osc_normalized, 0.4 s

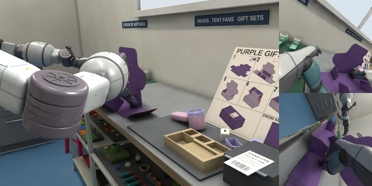R 757 -100 38, 60 -1 -80, 2 100 1, 0, tips 22 48 153, 30 66 155, 6 67 154. L 730 241 112, 2 -86 -50, -100 2 -6, 119, tips 21 44 131, 30 -159 131, 6 -160 132. Base. Camera 283 -1086 368, 44 86 -26, 88 -47 -6

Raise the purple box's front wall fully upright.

[0.000, 0.000, 0.000, 0.000, 0.000, 0.000, 1.00, 0.000, 0.000, 0.000, 0.000, 0.000, 0.000, 0.000, 0.000, 0.000, -0.008, -0.181, -0.160, -0.029, -0.004, 0.000, -1.00, 0.000, 0.000, 0.000, 0.000, 0.000, 0.000, 0.000, 0.000, 0.000, 0.000, 0.000, 0.000]
